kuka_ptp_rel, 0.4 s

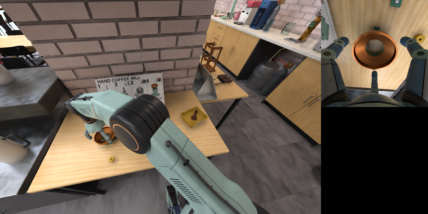R joints -48 45 64 -9 64 -107, 406 472 70, 0 1 -100, -93 37 0, 128, tips 0 -72 147, 63 36 147, -62 36 146. Torso joints 191. Base. Camera 55 197 638, 66 -11 -74, -17 -99 0

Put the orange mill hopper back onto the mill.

PTP_REL {A1 0.05, A2 0.28, A3 0.15, A4 -0.03, A5 -0.44, A6 0.02}
GRIP(110.3)
SET_thumb({thumb_x 0.0, thumb_y 12.7, thumb_z 0.1})
SET_index({index_x -11.7, index_y -6.4, index_z 0.2})
SET_middle({middle_x 11.3, middle_y -7.1, middle_z 0.1})
